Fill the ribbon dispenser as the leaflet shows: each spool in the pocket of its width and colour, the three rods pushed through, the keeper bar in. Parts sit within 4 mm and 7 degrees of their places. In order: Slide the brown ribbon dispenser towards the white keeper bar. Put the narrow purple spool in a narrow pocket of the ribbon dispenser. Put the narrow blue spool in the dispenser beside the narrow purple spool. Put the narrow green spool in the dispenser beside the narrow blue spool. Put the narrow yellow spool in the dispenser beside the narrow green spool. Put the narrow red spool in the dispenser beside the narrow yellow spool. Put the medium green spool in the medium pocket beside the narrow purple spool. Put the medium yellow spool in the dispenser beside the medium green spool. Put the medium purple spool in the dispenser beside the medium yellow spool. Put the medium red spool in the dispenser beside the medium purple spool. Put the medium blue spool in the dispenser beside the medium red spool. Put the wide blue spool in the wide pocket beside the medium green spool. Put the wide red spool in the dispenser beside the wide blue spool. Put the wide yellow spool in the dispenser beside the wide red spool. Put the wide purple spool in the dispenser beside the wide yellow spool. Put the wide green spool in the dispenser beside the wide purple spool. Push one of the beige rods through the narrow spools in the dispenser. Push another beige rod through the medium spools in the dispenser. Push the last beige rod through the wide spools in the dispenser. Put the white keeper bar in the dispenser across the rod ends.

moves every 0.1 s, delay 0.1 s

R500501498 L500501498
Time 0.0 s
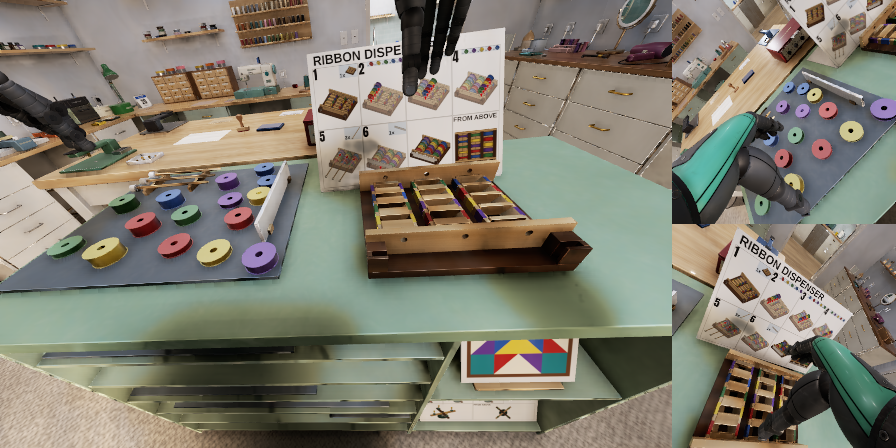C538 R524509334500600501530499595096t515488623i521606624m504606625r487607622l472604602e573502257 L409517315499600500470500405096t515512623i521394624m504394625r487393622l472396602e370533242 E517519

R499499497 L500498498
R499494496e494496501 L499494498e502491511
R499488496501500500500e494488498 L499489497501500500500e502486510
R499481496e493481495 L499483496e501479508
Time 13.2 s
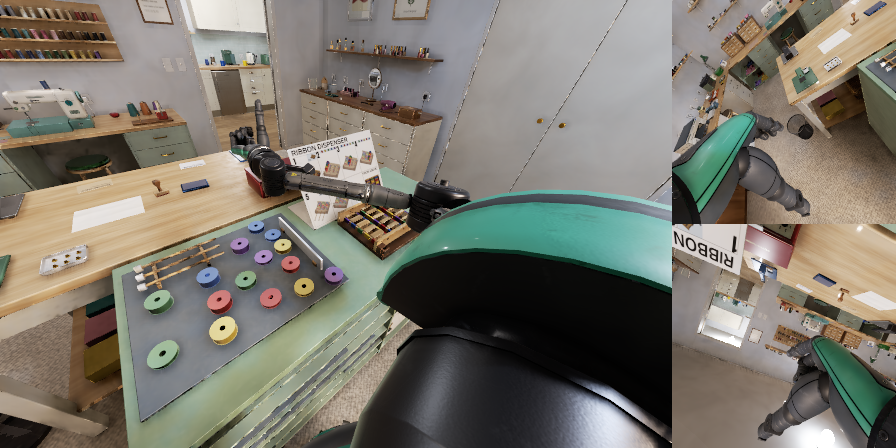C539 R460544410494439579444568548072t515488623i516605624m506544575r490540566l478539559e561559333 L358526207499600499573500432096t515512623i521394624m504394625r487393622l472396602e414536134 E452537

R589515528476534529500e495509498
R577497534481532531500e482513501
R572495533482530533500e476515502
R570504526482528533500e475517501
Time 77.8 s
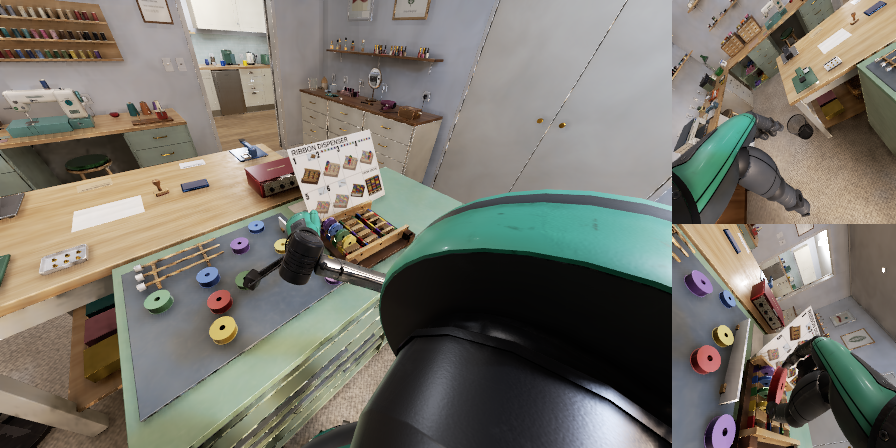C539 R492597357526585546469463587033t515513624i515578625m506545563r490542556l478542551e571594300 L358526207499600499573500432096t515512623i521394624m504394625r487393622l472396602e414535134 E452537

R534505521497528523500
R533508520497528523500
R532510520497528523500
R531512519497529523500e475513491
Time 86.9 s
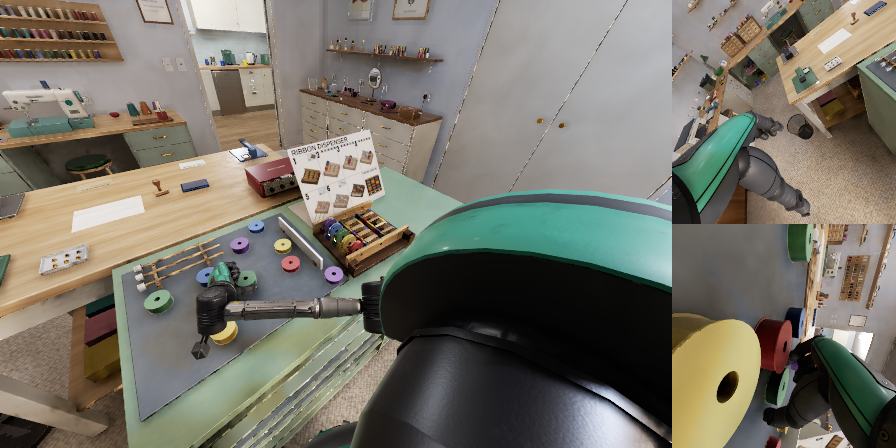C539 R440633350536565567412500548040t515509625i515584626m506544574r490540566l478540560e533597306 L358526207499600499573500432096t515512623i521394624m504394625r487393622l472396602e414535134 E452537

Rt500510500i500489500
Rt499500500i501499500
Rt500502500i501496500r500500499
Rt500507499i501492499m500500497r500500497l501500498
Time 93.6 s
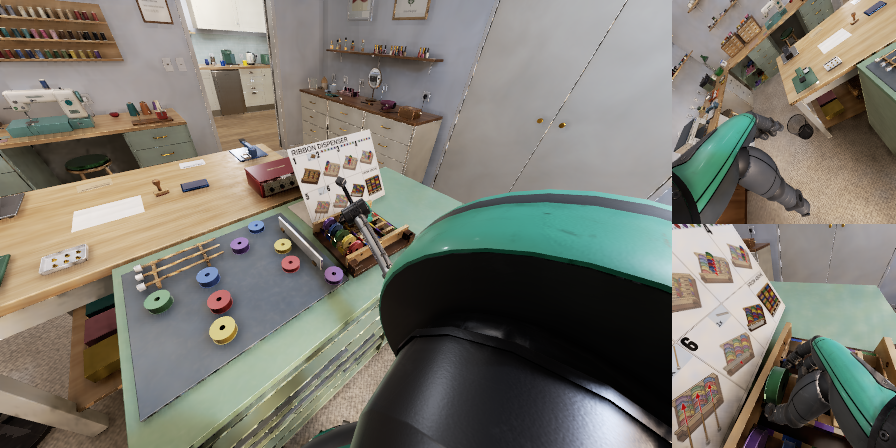C539 R519625419462577551581500559037t516510625i515580626m506545562r490543555l478542551e551602297 L358526207499600499573500432096t515512623i521394624m504394625r487393622l472396602e414535134 E452537

Rt500493500i500509500m500499504r500498504l500498503
Rt500495500m500499506r500499503l500499503
Rm500500507r500498507l501497504
Rm500500506r500499504l501499505
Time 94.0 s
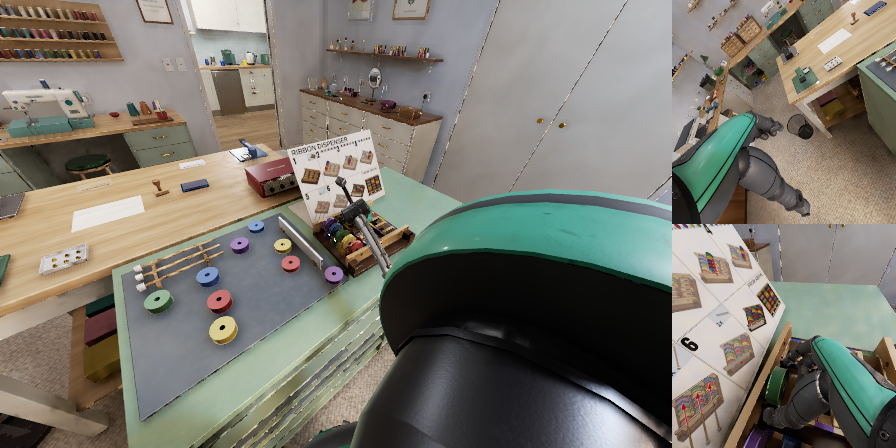C539 R519625419462577551581500559046t516505625i515588626m506544568r490541559l478541554e551602297 L358526207499600499573500432096t515512623i521394624m504394625r487393622l472396602e414535134 E452537

Rt499500500m500500506l500500503
Rr500500502l500500503
R501496499r500500502
R501486499r500500502
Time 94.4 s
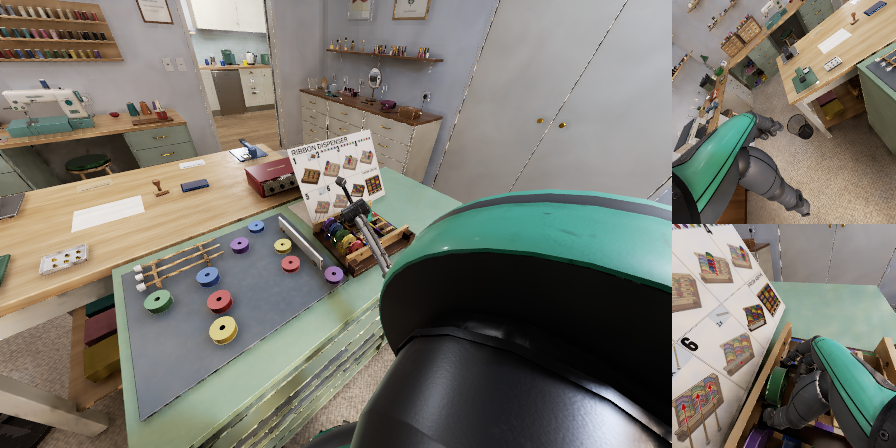C539 R519624419462577551581500559046t515505625i515588626m506544574r490541563l478540558e551602297 L358526207499600499573500432096t515512623i521394624m504394625r487393622l472396602e414535134 E452537

R500474498500500499500r500500502l501500501
R498463497500499498500r500500502l501500501
R489463493497495493500
R476473487493490484500
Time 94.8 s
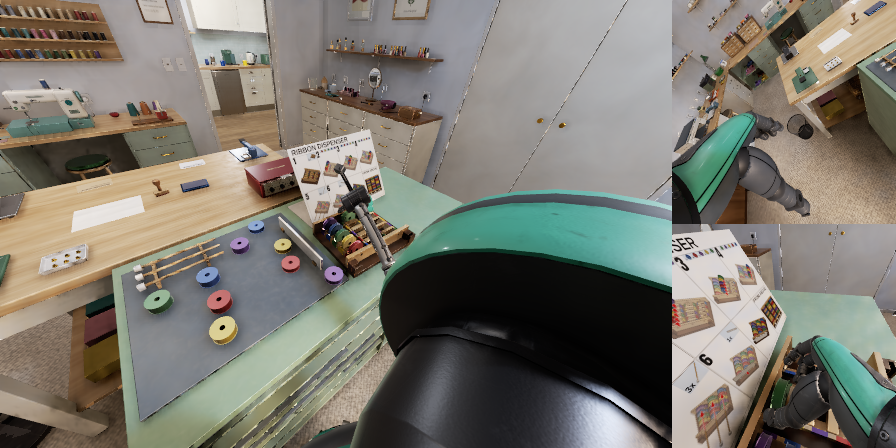C539 R517611418465580549579497561046t515505625i515589626m506544574r490541565l479539559e550601300 L358526207499600499573500432096t515512623i521394624m504394625r487393622l472396602e414535134 E452537

R465485483490486476500l500500501e484483531
R459493480489483472500
R458499479488482471500
R457503479488483472500
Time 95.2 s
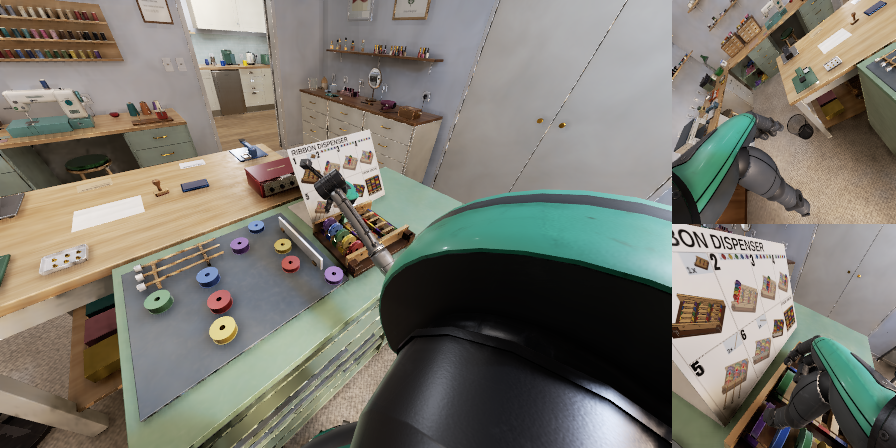C539 R501607409490595530558481579046t515505625i515589626m506544574r490541566l479539560e546596309 L358526207499600499573500432096t515512623i521394624m504394625r487393622l472396602e414535134 E452537

R457506478488483472500
R457509478488482472500
R457512477488482472500
R457515477488483472500
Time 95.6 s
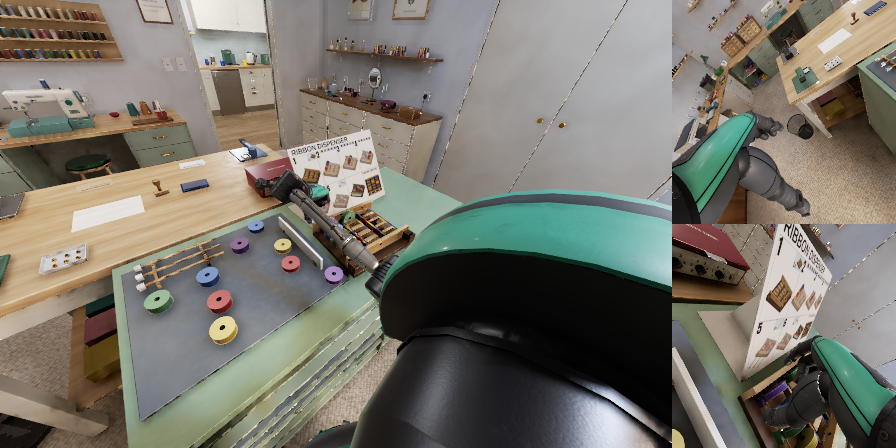C539 R484610400525596514528479594046t515505625i515589626m506544574r490541566l479539560e534590315 L358526207499600499573500432096t515512623i521394624m504394625r487393622l472396602e414535134 E452537

R458516477488483472500
R458517477488483473500
R462516478489484475500
R467512480492486479500
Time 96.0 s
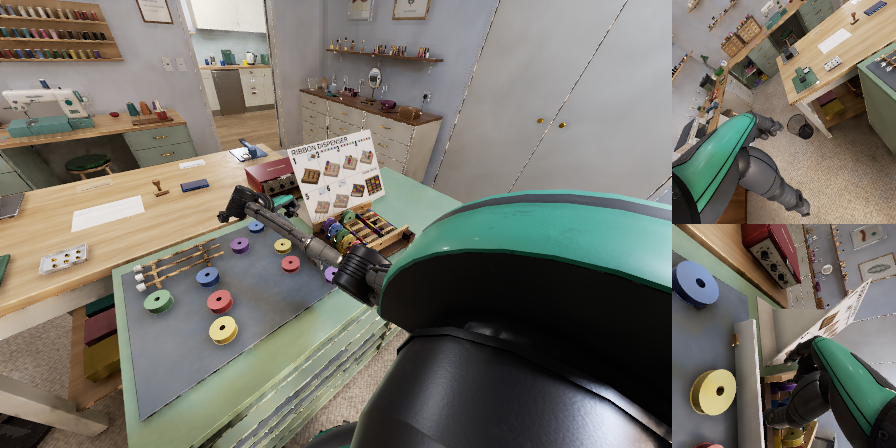C539 R467616392559580509498491600046t515505625i515589626m506544574r490541566l479539560e517584316 L358526207499600499573500432096t515512623i521394624m504394625r487393622l472396602e414535134 E452537

R475508484494489485500
R483504488496492491500
R491502492498495496500
R497499495
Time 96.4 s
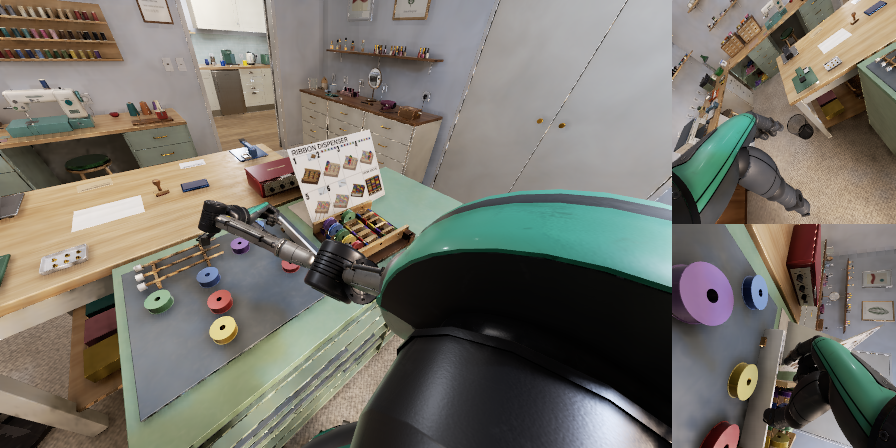C539 R459619387571569511485499599046t515505625i515589626m506544574r490541566l479539560e507581314 L358526207499600499573500432096t515512623i521394624m504394625r487393622l472396602e414535134 E452537

hold
R500496497501499502500
hold
R498498497
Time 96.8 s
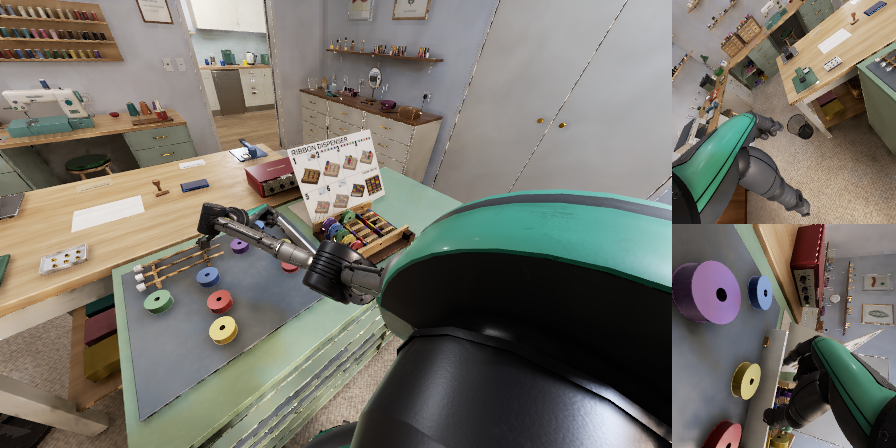C539 R459620387571569511485500599046t515505625i515589626m506544574r490541566l479539560e507581314 L358526207499600499573500432096t515512623i521394624m504394625r487393622l472396602e414535134 E452537

R499504496
R499510495
R499514495
R498513495501499503500
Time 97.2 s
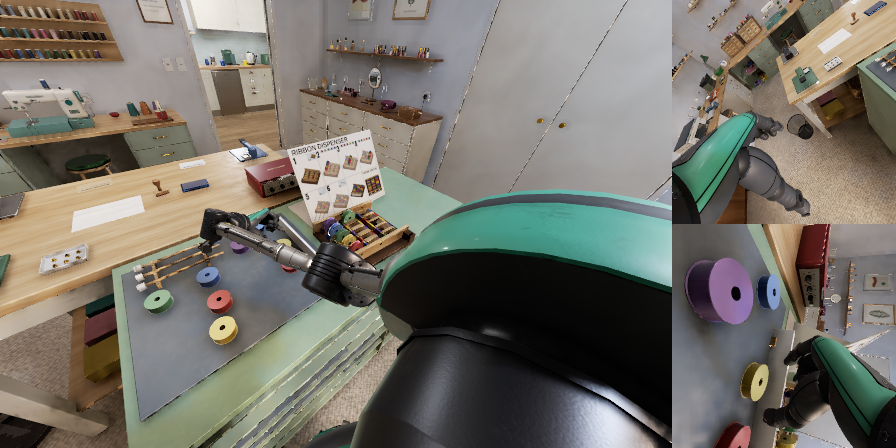C539 R459626387572569511485500599046t515505625i515589626m506544574r490541566l479539560e506581312 L358526207499600499573500432096t515512623i521394624m504394625r487393622l472396602e414535134 E452537

R498509495
R497506496501498503500
R496502496
R496498496
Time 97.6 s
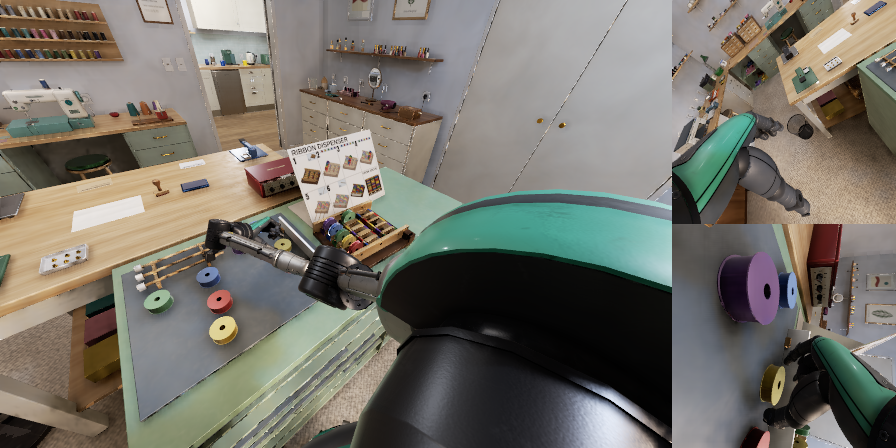C539 R459632386572569511485500599046t515505625i515589626m506544574r490541566l479539560e505582311 L358526207499600499573500432096t515512623i521394624m504394625r487393622l472396602e414535134 E452537

R496494496
R496491496502498504500
hold
hold
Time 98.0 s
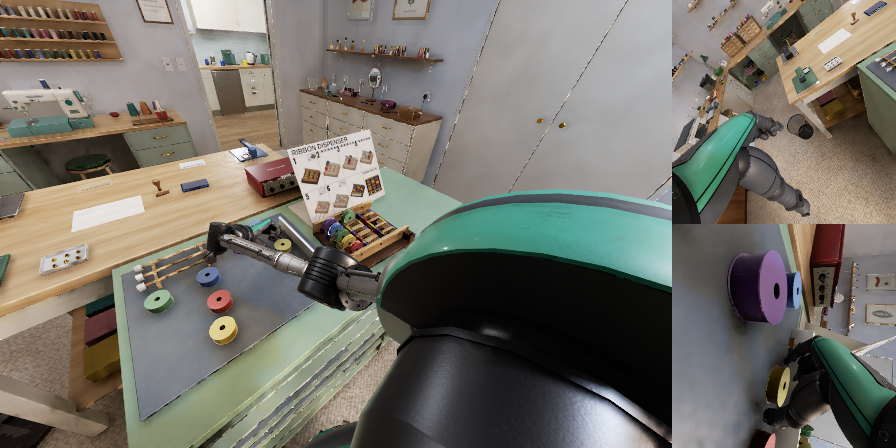C539 R460633386571569511485500599046t515505625i515589626m506544574r490541566l479539560e505582311 L358526207499600499573500432096t515512623i521394624m504394625r487393622l472396602e414535134 E452537

R495490497
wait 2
Rt500504500i500496500
Rt500510500i500490500
Rt500511500i500489500
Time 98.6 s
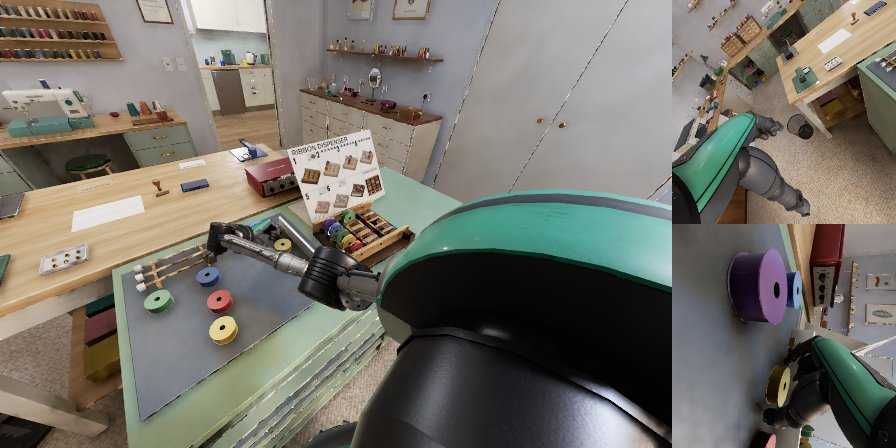C539 R460633387571569511485500599044t515506625i515587626m506544574r490541566l479539560e505582311 L358526207499600499573500432096t515512623i521394624m504394625r487393622l472396602e414535134 E452537

Rt500510500i500489500
Rt500499500i500496500
Rt501502499i501496499l500500499
Rt501507499i501492499m500500497r500500497l500500497
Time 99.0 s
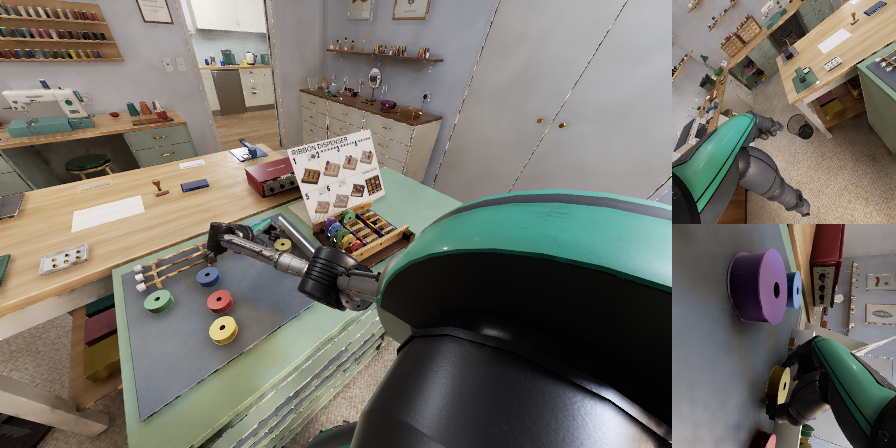C539 R460633387571569511485500599035t515512625i514579626m506544574r490541566l479539560e505582311 L358526207499600499573500432096t515512623i521394624m504394625r487393622l472396602e414535134 E452537

Rt501512499i501491499
Ri501491499m500500497r500500497l501500497
Rt500513499i501488499m500500497r500500497l501501498
Rm500500497l501501498
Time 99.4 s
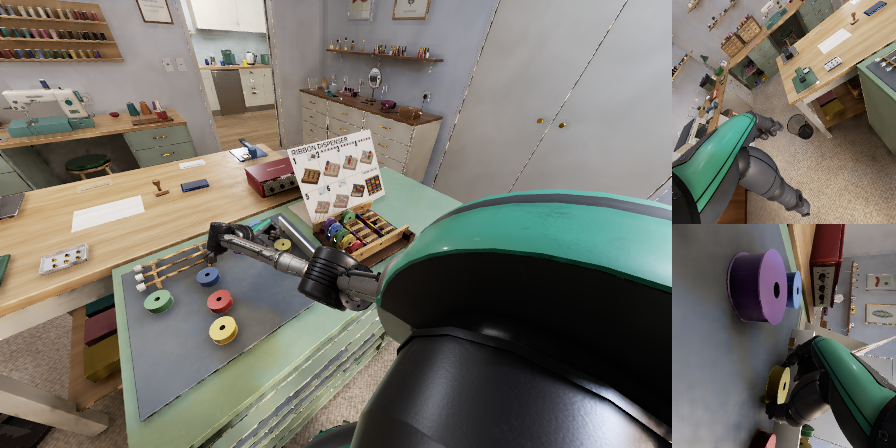C539 R460633387571569511485500599033t515513624i515578625m506544570r490540562l479540556e505582311 L358526207499600499573500432096t515512623i521394624m504394625r487393622l472396602e414535134 E452537

Rm500500497r500500497l500500498
Rm500500497r500500497l500500498
hold
Rm500500497r500501497l500501498
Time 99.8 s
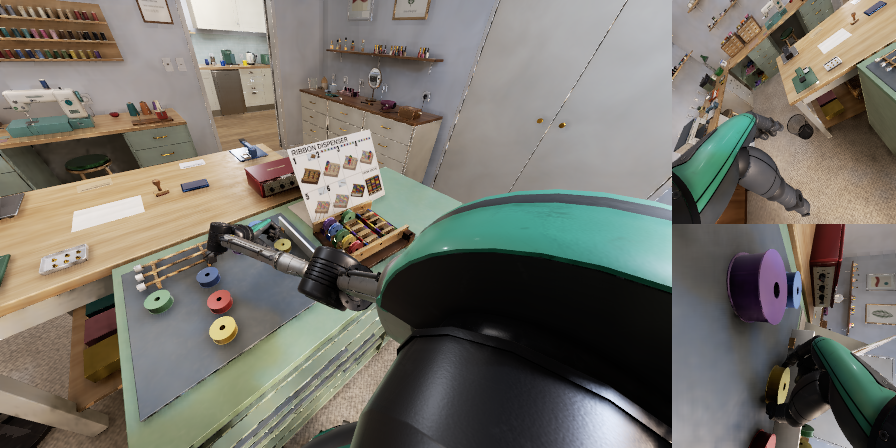C539 R460633387571569511485500599033t515513624i515578626m506544566r490541558l479540553e505582311 L358526207499600499573500432096t515512623i521394624m504394625r487393622l472396602e414535134 E452537

R495489497
Rm500500497l500501498
hold
Rm500501498r499501499
hold
R494488496
R495481496
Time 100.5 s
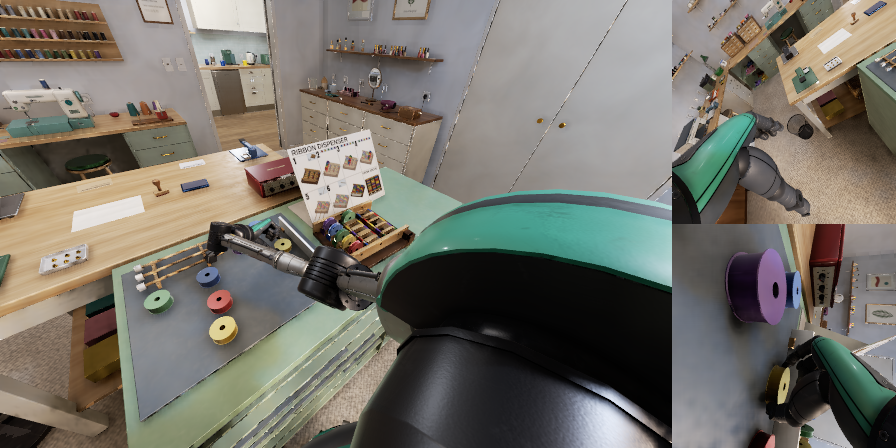C539 R460633387571569511485500599033t515513624i515578626m506545562r490542556l478541551e505582311 L358526207499600499573500432096t515512623i521394624m504394625r487393622l472396602e414535134 E452537

R497473496501499503500
R502463498501500504500
R509457500502502506500
R524459503505507511500
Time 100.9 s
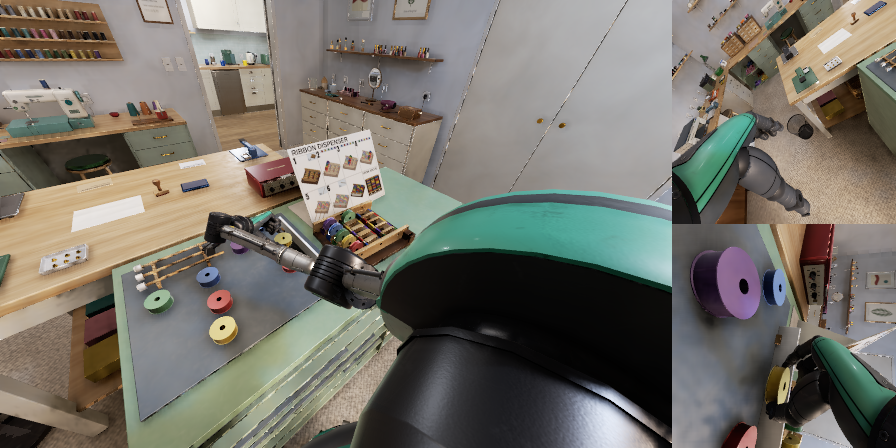C539 R462622387570571510487499599033t515513624i515578626m506545562r490542556l478541551e511583313 L358526207499600499573500432096t515512623i521394624m504394625r487393622l472396602e414535134 E452537

R538464505508512518500e526502512
R550468507510516523500
R557472509510519525500
R559480511509520526500
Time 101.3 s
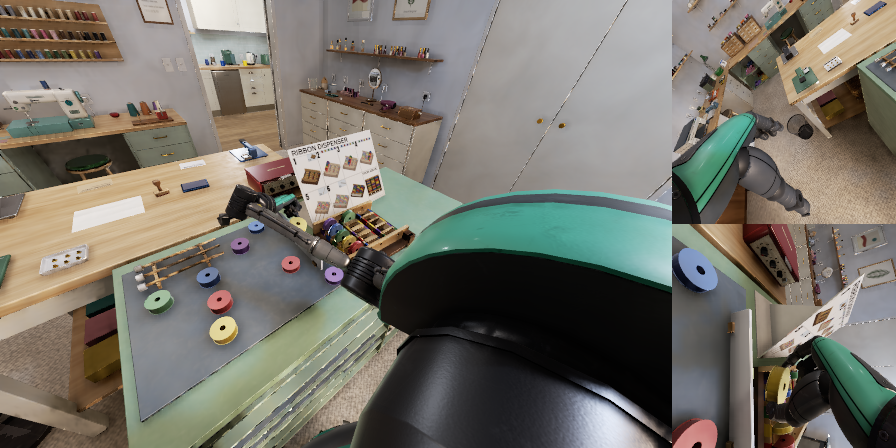C539 R480609390547588508510485598033t515513624i515578626m506545562r490542556l478541551e530589316 L358526207499600499573500432096t515512623i521394624m504394625r487393622l472396602e414535134 E452537

R556485513510520526500
R552492515510520526500
R550497517510519526500
R547501519510519526500
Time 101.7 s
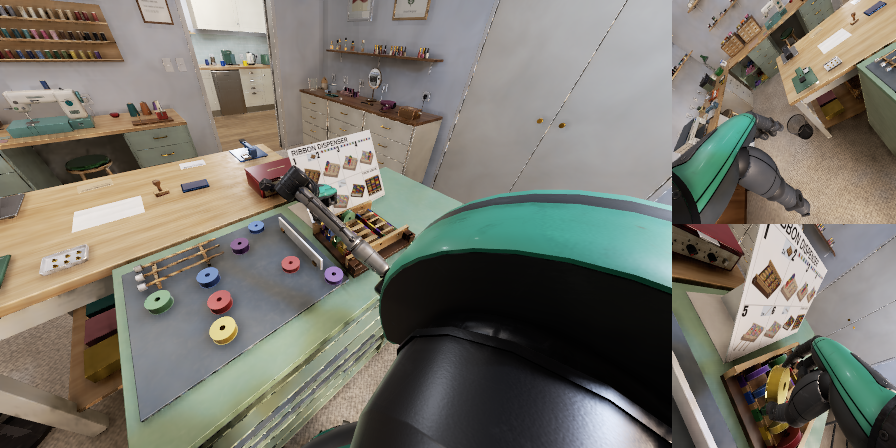C539 R500605397514598514543482589033t515513624i515578626m506545562r490542556l478541551e546594311 L358526207499600499573500432096t515512623i521394624m504394625r487393622l472396602e414536134 E452537

R545504520510519525500
R542507520510519525500
R539508520510518524500
R533509518509516521500e496503497
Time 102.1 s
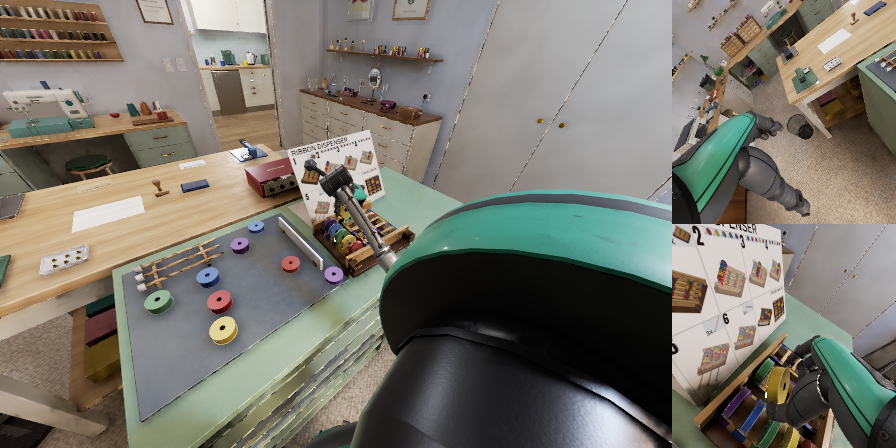C539 R516606406483594528570491571033t515513624i515578626m506545562r490542556l478541551e551599304 L358526207499600499573500432096t515512623i521394624m504394625r487393622l472396602e414536134 E452537

R526509515508513517500
R518508510506509512500
R512505506503506508500
R507503502502503504500
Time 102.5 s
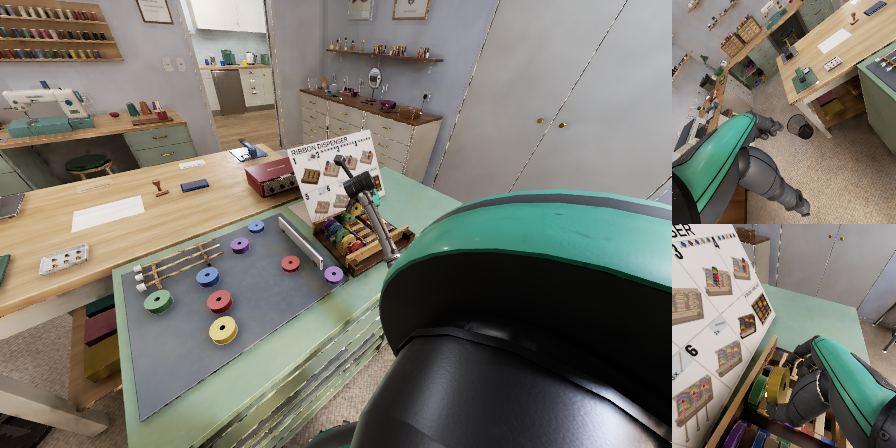C539 R524609412471587539580500560033t515513624i515578626m506545562r490542556l478541551e551600300 L358526207499600499573500432096t515512623i521394624m504394625r487393622l472396602e414535134 E452537

hold
hold
hold
hold
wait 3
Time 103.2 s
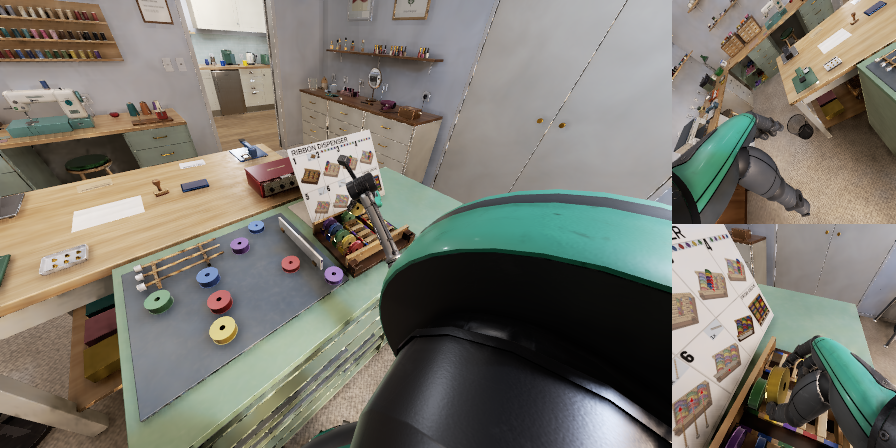C539 R524609412470586541581500559033t515513624i515578626m506545562r490542556l478541551e551600300 L358526207499600499573500432096t515512623i521394624m504394625r487393622l472396602e414535134 E452537

R500501498
hold
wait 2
R501510499
R500519500
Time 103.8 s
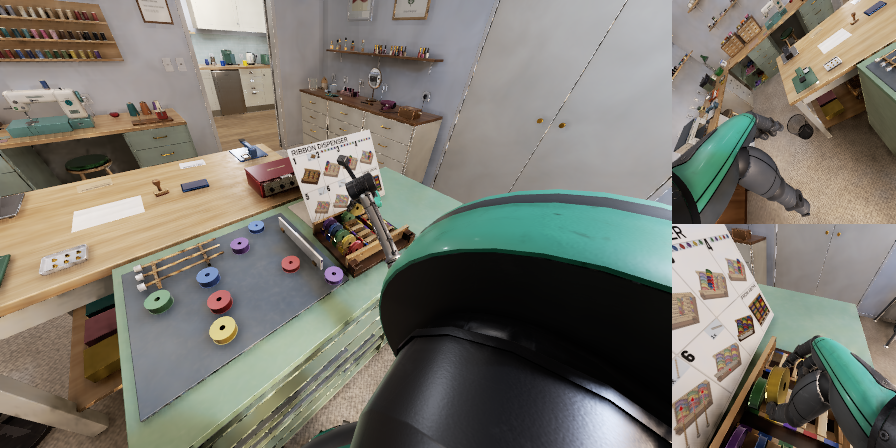C539 R524609412470586541581500559033t515513624i515578626m506545562r490542556l478541551e551601300 L358526207499600499573500432096t515512623i521394624m504394625r487393622l472396602e414535134 E452537

R499525500
R499524500
R500519500
R501512499
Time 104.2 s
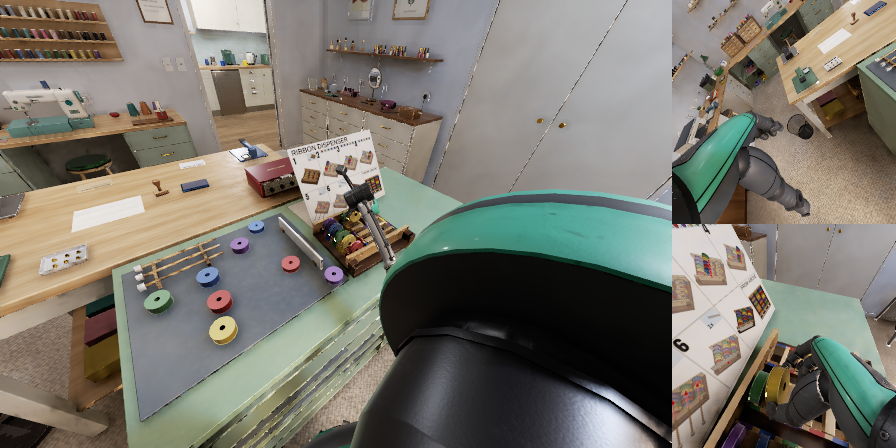C539 R523619413470586540581500559033t515513624i515578626m506545562r490542556l478541551e551602298 L358526207499600499573500432096t515512623i521394624m504394625r487393622l472396602e414535134 E452537

R501507499
R501506499501501501500
R501505498503500503500
R503506496506500505500
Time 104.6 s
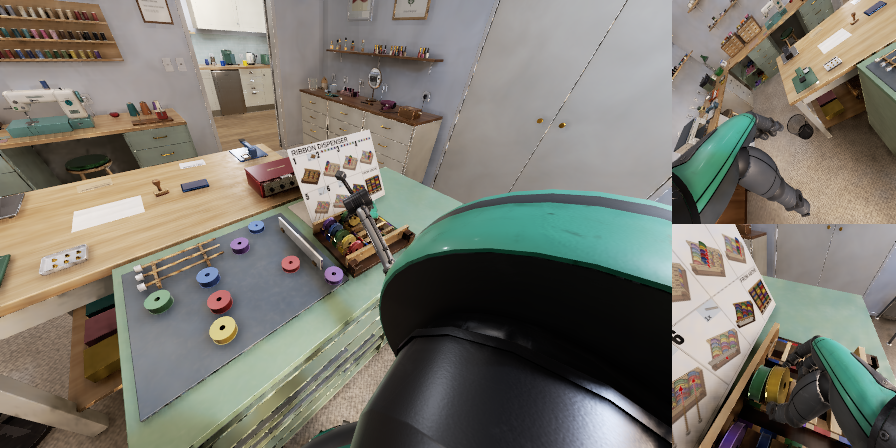C539 R523621413470586542581500559033t515513624i515578626m506545562r490542556l478541551e551602296 L358526207499600499573500432096t515512623i521394624m504394625r487393622l472396602e414535134 E452537

R504507494508500506500
R505509494509500506500e500503493
R505508495509500506500t502513499r500501499
R504508495507500506500
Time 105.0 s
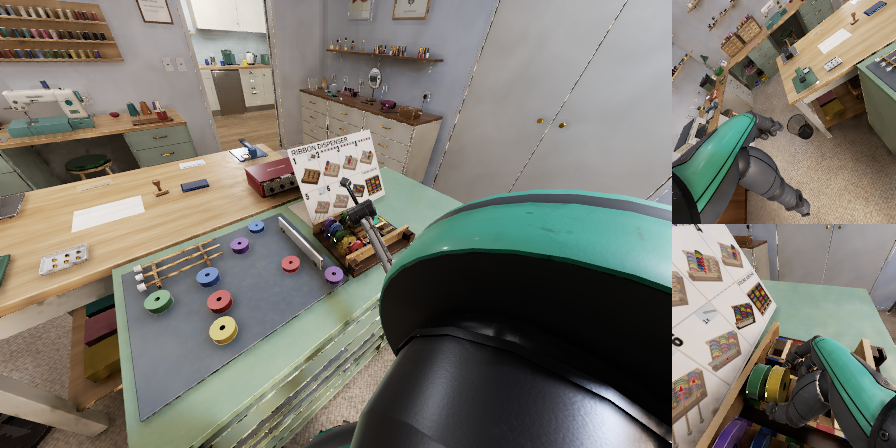C539 R524624412463578551581500559033t515513624i515578626m506545562r490542556l478541551e554605289 L358526207499600499573500432096t515512623i521394624m504394625r487393622l472396602e414535134 E452537

R502506496504500504500
hold
hold
hold
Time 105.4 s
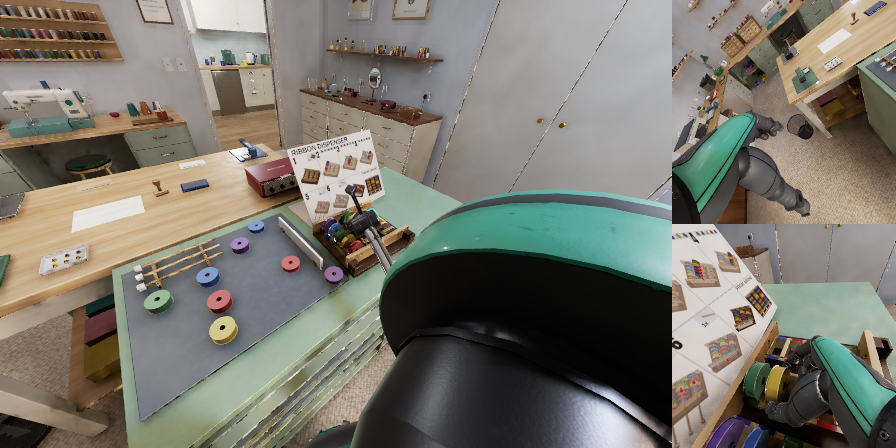C539 R524625411460573555581500559033t516513625i515578626m506545562r490543556l478541551e554605287 L358526207499600499573500432096t515512623i521394624m504394625r487393622l472396602e414535134 E452537

Rt500506499i500493499
Rt499500500i500499500
Rt500499500i500501500
Rt500499500i500502500
Rt500498500i500502500
Rt500497500i500503500
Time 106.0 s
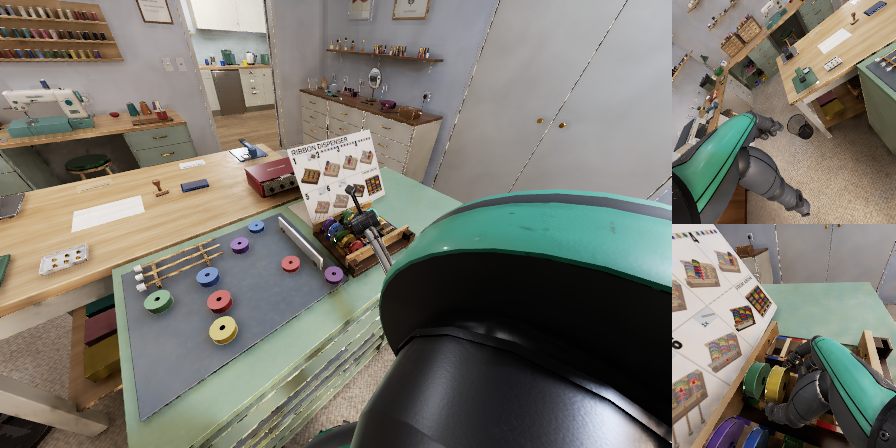C539 R524625411460573555581500559037t515511624i514581626m506545562r490543556l478541551e554605287 L358526207499600499573500432096t515512623i521394624m504394625r487393622l472396602e414535134 E452537

Rt500492500i500509500m500499504r500500503l500499502
Rt500494500m500498507r500499504l501498505
Rt500496500i501505500m500499509r500498507l500499504
Rm500499507
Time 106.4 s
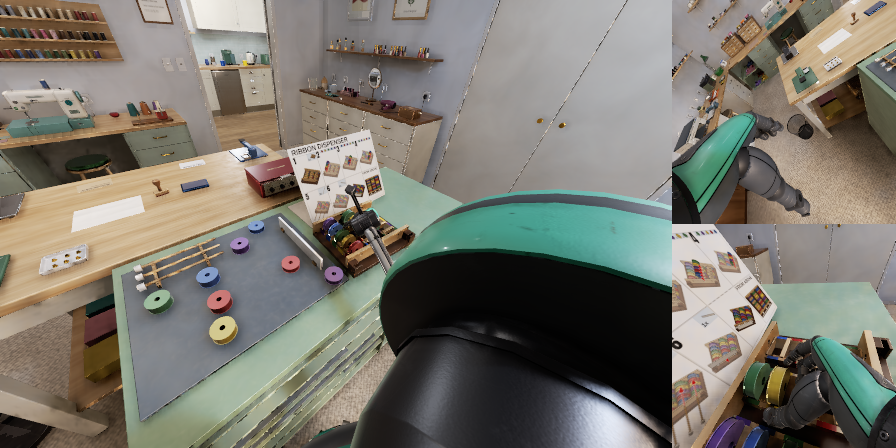C539 R524625411460573555581500559046t515505625i515589626m506543569r490542560l479540555e554605287 L358526207499600499573500432096t515512623i521394624m504394625r487393622l472396602e414535134 E452537

Rm500500505r500501503l500500502
Rt500501500r500500502
R502496498r500500502
R502486498l500500502
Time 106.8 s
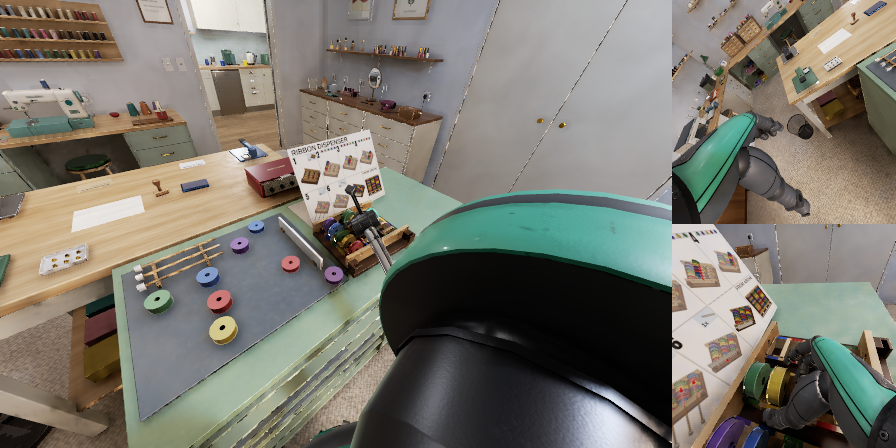C539 R524624411460573555581500559046t515505624i515589626m506543574r490541564l478540557e554605287 L358526207499600499573500432096t515512623i521394624m504394625r487393622l472396602e414535134 E452537

R501475498r500500502
R501465498500498499500r500499501
R499461494498493495500r500499501l501500501e502491524
R496463488496484489500
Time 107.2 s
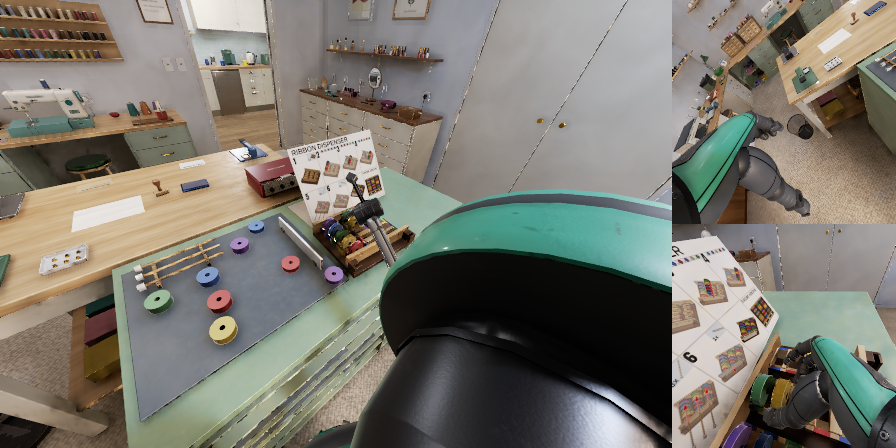C539 R524611410460575552578498562046t515505625i515589626m506543574r490540566l478540559e556604290 L358526207499600499573500432096t515512623i521394624m504394625r487393622l472396602e414535134 E452537

R494470483494478483500
R494477480493474481500l500499501
R493481478492473480500
R492484478492472480500
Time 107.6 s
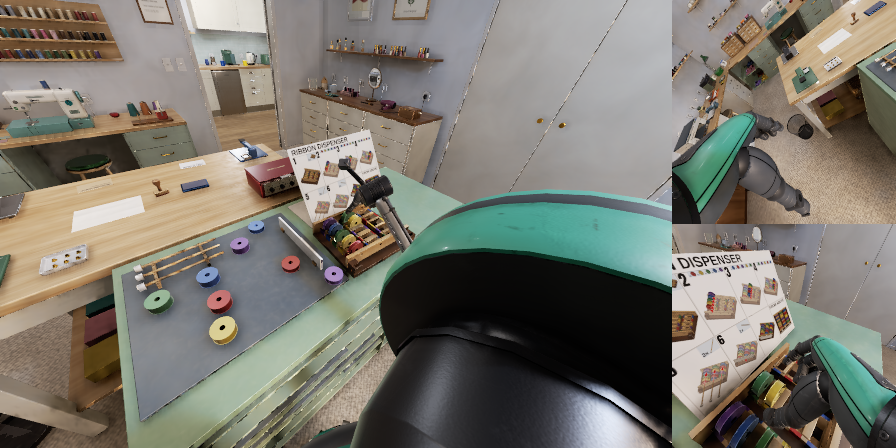C539 R521600402467589532550488586046t515505625i515589626m506543574r490540566l478539560e567598295 L358526207499600499573500432096t515512623i521394624m504394625r487393622l472396602e414535134 E452537

R491486478493472480500
R491489477495472480500e515477526
R491493475498472479500
R491498474500472479500
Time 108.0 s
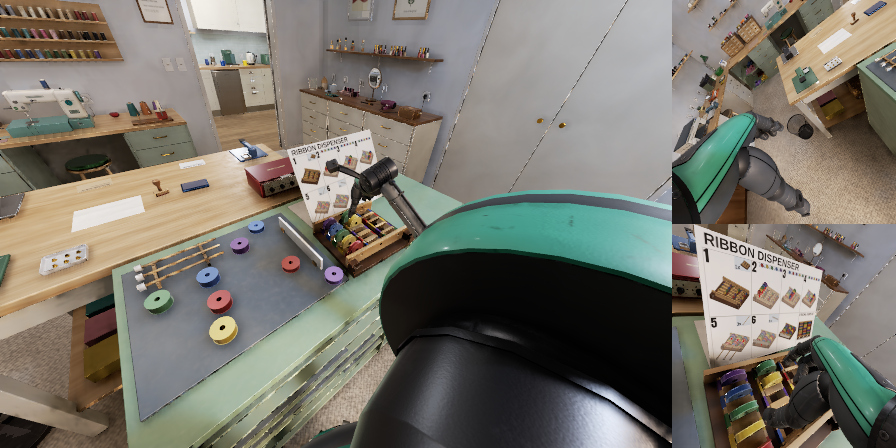C539 R517595392487598516509485598046t515505625i515589626m506543574r490540566l478539560e577590300 L358526207499600499573500432096t515512623i521394624m504394625r487393622l472396602e414535134 E452537

R491503474502472480500
R491508473505472481500
R490512472507472482500
R491515472508472482500
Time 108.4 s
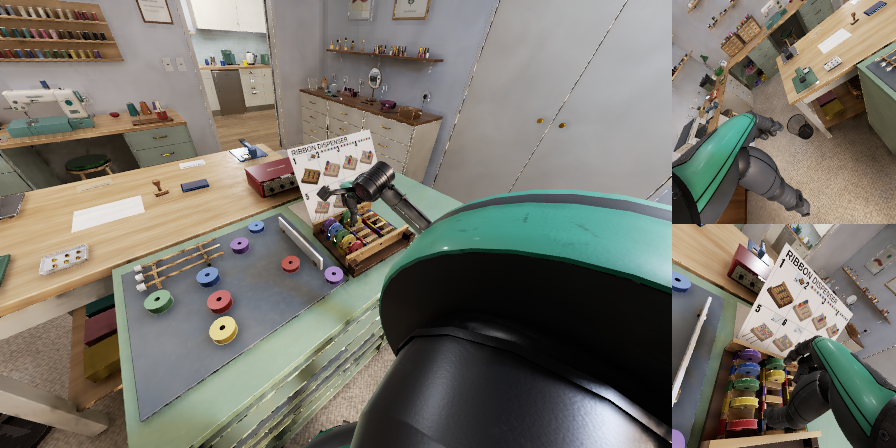C539 R514597382510597522464482592046t515505625i515589626m506543574r490540566l478539560e586585297 L358526207499600499573500432096t515512623i521394624m504394625r487393622l472396602e414535134 E452537

R491517472509472483500
R492519471510472484500
R493521471511472485500
R493524471512472485500e513483503
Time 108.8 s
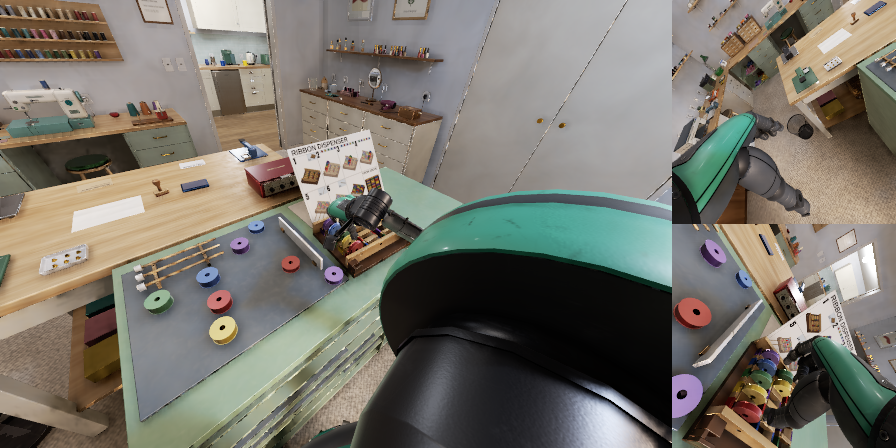C539 R510604372521588543427485567046t515505625i515589626m506543574r490540566l478539560e595580290 L358526207499600499573500432096t515512623i521394624m504394625r487393622l472396602e414535134 E452537

R493526472513473486500e511482506
R494527472514473487500
R495526474513474488500
R497523477511477490500
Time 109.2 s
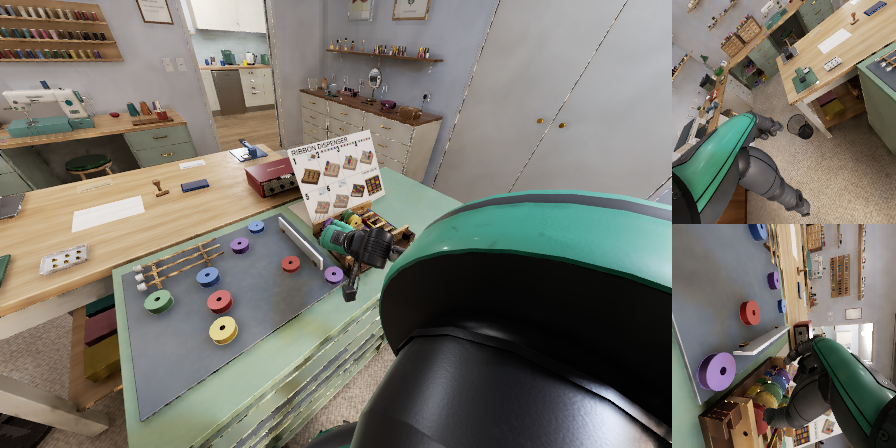C539 R506614362517573566405493531046t515505625i515589626m506543574r490540566l478539560e602573285 L358526207499600499573500432096t515512623i521394624m504394625r487393622l472396602e414535134 E452537

R498518482509482492500
R499514487506488495500
R500509492503493498500
hold
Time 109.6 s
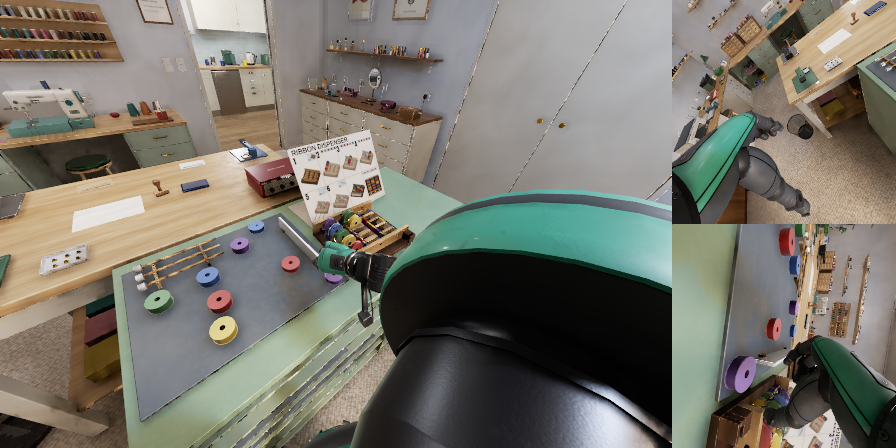C539 R505619357509564576401500512046t515505625i515589626m506543574r490540566l478539560e604570283 L358526207499600499573500432096t515512623i521394624m504394625r487393622l472396602e414535134 E452537

R502501498500499500500
hold
hold
hold
R501509497
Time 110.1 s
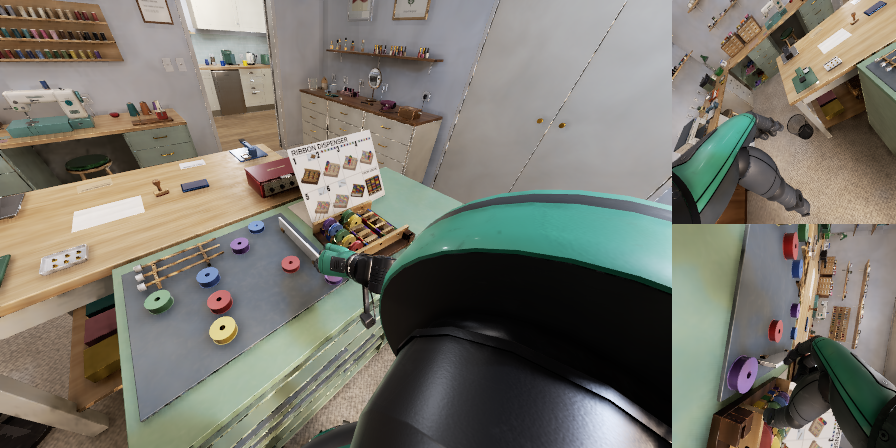C539 R505619357509564576401500511046t515505625i515589626m506543574r490540566l478539560e604569283 L358526207499600499573500432096t515512623i521394624m504394625r487393622l472396602e414535134 E452537

R501516495
R502521494
R502523494
R501521495
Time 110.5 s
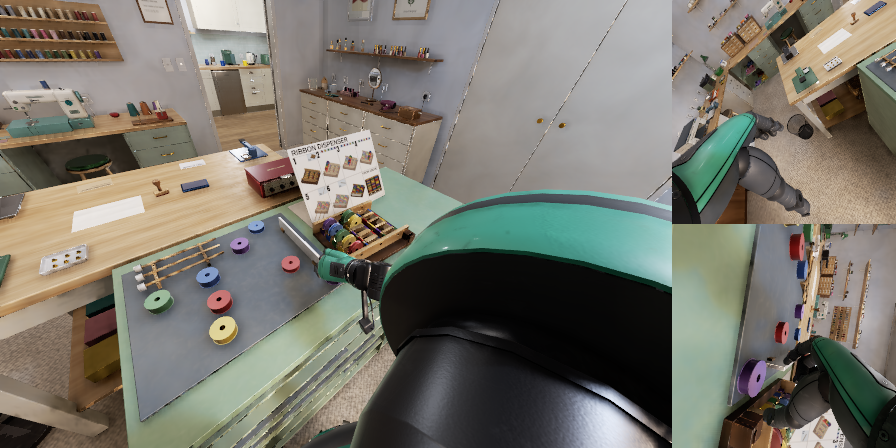C539 R505626356509564576401500511046t515505625i515589626m506543574r490540566l478539560e603573280 L358526207499600499573500432096t515512623i521394624m504394625r487393622l472396602e414535134 E452537

R501517496
R501514498
R501512498
R501507498
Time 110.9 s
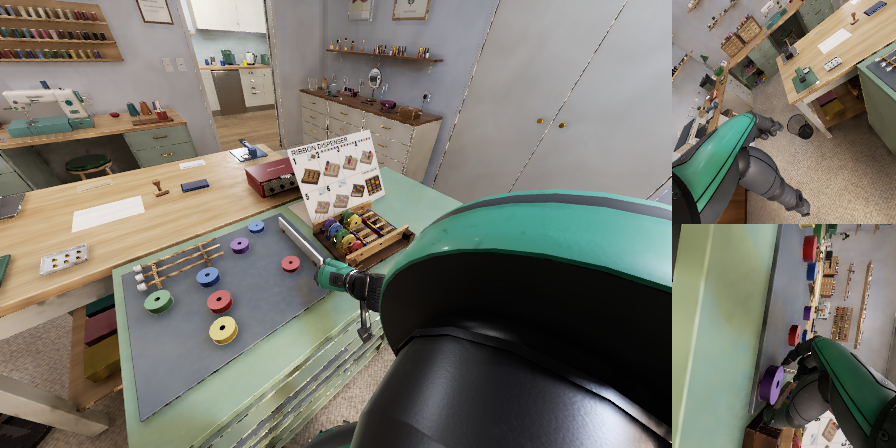C539 R504632355509564576401500511046t515505625i515589626m506543574r490540566l478539560e601577278 L358526207499600499573500432096t515512623i521394624m504394625r487393622l472396602e414535134 E452537

hold
hold
hold
R502501498500500501500
Rt500502500i500499500
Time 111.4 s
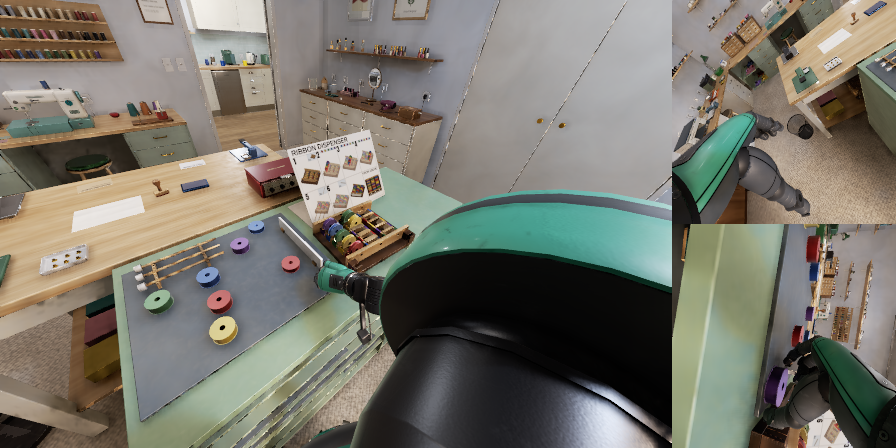C539 R504633355509564576401500511046t515505625i515589626m506543574r490540566l478539560e601577278 L358526207499600499573500432096t515512623i521394624m504394625r487393622l472396602e414535134 E452537

Rt500508500i500494500
Rt500511500i500490500
Rt500511500i500490500
Rt500510500i500489500
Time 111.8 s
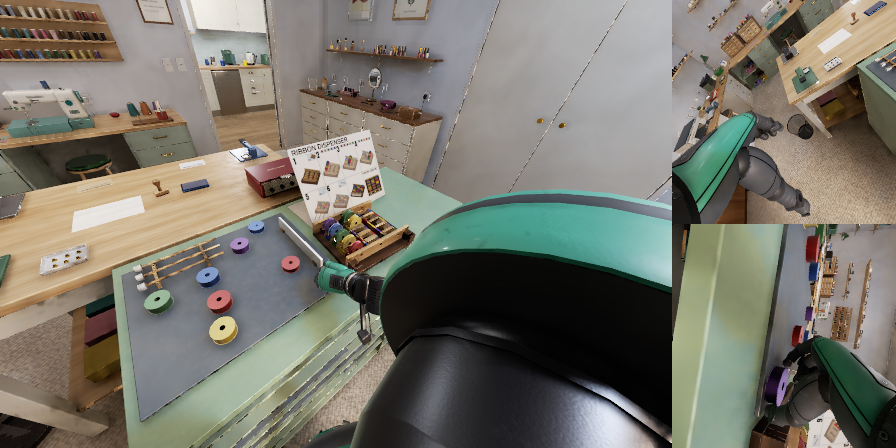C539 R504633355508564576401500511034t515513625i515581626m506543574r490540566l478539560e601577278 L358526207499600499573500432096t515512623i521394624m504394625r487393622l472396602e414535134 E452537

Rt500499500i500499500
Rt500503499i500495499m500500499r500500499l501501499
Rt501508499i501491499m500500497r500500497l501500497
Rt501511499i501489499
